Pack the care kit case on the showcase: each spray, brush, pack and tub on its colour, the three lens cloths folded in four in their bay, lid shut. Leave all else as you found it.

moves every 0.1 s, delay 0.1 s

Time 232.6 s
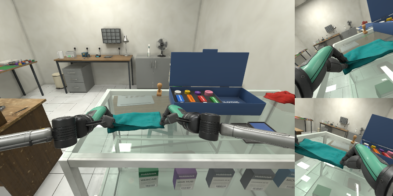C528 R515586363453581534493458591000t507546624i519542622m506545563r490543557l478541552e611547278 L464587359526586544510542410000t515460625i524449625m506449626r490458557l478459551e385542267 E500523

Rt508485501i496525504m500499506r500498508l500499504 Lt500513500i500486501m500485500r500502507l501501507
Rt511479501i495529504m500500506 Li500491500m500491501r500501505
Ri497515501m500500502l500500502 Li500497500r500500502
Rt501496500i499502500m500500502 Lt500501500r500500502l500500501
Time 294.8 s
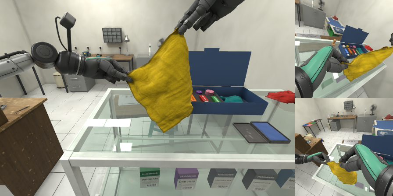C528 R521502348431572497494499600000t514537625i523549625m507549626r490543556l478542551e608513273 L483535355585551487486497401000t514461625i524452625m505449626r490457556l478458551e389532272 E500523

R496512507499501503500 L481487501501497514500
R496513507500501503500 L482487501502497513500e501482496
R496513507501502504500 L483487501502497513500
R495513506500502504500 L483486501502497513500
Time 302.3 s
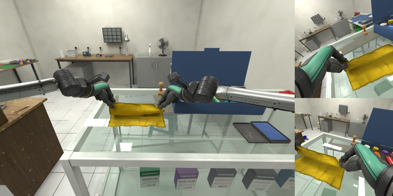C528 R514574372448583520499476597000t514537625i523549625m507549626r490543556l478542551e605533284 L462575374532592523501524403000t514461625i524452625m505449626r490457556l478458551e391531274 E500523

R500513482508501498500 L500512482508500501500
R500515482508501498500 L500514483508500501500
R500516483508500497500 L501515484508500501500
R501515486507500497500 L501515486507500500500
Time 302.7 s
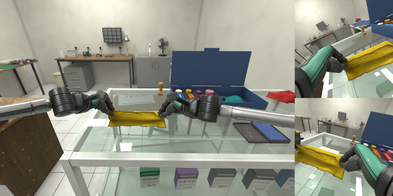C528 R514580365451582531499465593000t514537625i523549625m507549626r490543556l478542551e609540280 L462581367531589534501535406000t514461625i524452625m505449626r490457556l478458551e386536269 E500523

R501513488506501498500 L501513489506500500500e495508493
R500510491504501499500 L500511492504500501500
R500508494503500499500 L500508494503500501500
hold
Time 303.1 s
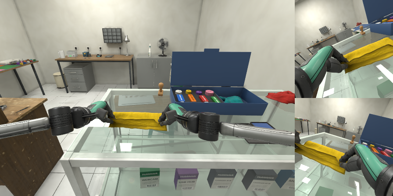C528 R515585362453580537499458591000t514537625i523549625m507549626r490543556l478542551e611544279 L463586364530586540500542409000t514461625i524452625m505449626r490457556l478458551e385540267 E500523

L500501499
hold
hold
R500500499
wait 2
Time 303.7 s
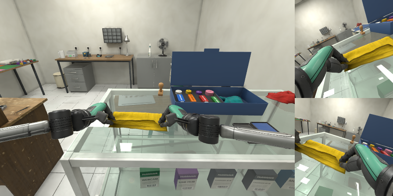C528 R515585362453580537499458591000t514537625i523549625m507549626r490543556l478542551e611545278 L462586364530586540500542409000t514461625i524452625m505449626r490457556l478458551e385540267 E500523

hold
R501500500 L499500500
hold
L499501500
R500500500
hold
L500499500
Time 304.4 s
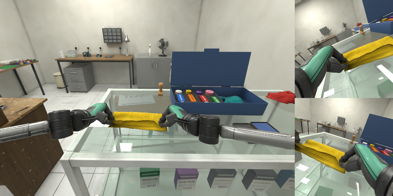C528 R515586362453580537499458591000t514537625i523549625m507549626r490543556l478542551e611545278 L462586364530586540500542409000t514461625i524452625m505449626r490457556l478458551e385540267 E500523

hold
R501499501 L500499501
R502498502 L500498502
R503497503 L499497504
R504496503 L499496504
R503497503 L499497503
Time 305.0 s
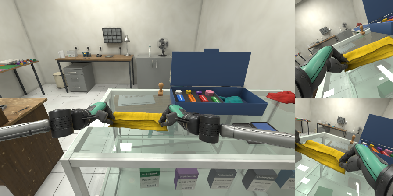C528 R515585363453580537499458591000t515537625i523549625m507549626r490543556l478542551e611544278 L462585365530586540500542409000t514461625i524452625m505449626r490457556l478458551e385540267 E500523

R502498501
R501499500
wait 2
Rt502517494i499494497m499494496r500500501l500500501 Lt502486495i498505498m501507496r500500501l500500501
Rt501507497i500503500m499503498r500500503l501499503 Lt501496497i499496500m501498498r500502503l501501503
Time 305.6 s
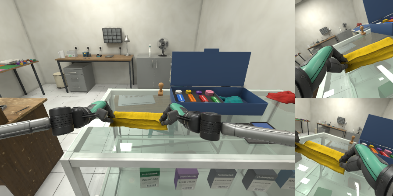C528 R516584363453580537499458591000t515537625i523549625m507549626r490543556l478542551e611544278 L462585365530586540500542409000t514461625i524452625m505449626r490457556l478458551e385539267 E500523

Rt500496499i501513501m500513500r500498507l501498506 Lt501507499i500487501m501489499r500501505l501502507
Rt500492499i500516500m500515500r500498508l501498507 Lt501510500m500486500r500502505l500502504
Rt500489500i500515499m500513500 Lt501511500i500485500m500487500
Rt500493500i500508499m500506500r500499503l500499503 Lt500506500i500491499m500494500r500500502l500500502
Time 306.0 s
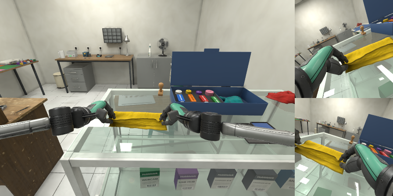C528 R516584363453580537499458591014t515532624i524561626m507562625r490541563l479539558e611544278 L462585365530586540500542409013t515468624i524441626m506438625r490459561l478461556e385539267 E500523

Rt500498500 Li500496499r500500502
Rr500499501 Lr500500502
Ri500499500r500500501 Lr500500502l500500502
Lr500500502
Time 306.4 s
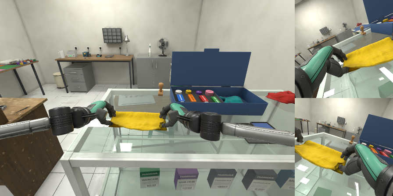C528 R516584363453580537499458591022t515528624i524566625m507566626r490540566l478539559e611544278 L462585365530586540500542409022t515472624i524435625m506434625r490459564l478460558e385539267 E500523

Ll501500501
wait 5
R500499499t500497500i500503500m500502500 L500498498t500506500i500494500m500494500
R501498498 L499497495t500512500i500488500m500488500
R501497496t500498500 L498495491t500513500i500487500m500488500
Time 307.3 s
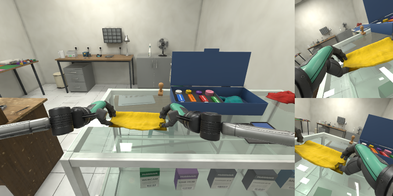C528 R516584363453580537499458591024t515527624i524566625m507567626r490540566l478539560e611544278 L462585365530586540500542409028t515475624i524432625m506431625r490459565l479460559e385539267 E500523

R502497495 L498493489m500492500
R502496493 L499491488499501500500
R502495492 L499489488498503501500
R503494492 L500487492497505503500
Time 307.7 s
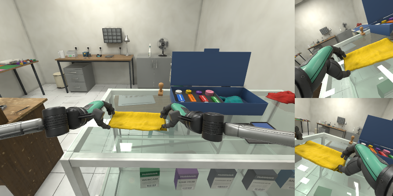C528 R517583361453580537499458591027t515526624i524568625m507568626r490540566l478539560e613543276 L461582360531587539500541409050t515486624i524421625m506421625r490459565l479460559e382538263 E500523

R504493492499500500500 L500487497496506504500
R505490493498500500500 L501486500495507504500
R506489495496501499500e503487496 L502485500494509504500
R507487497495501499500e503484496 L502484501494510504500
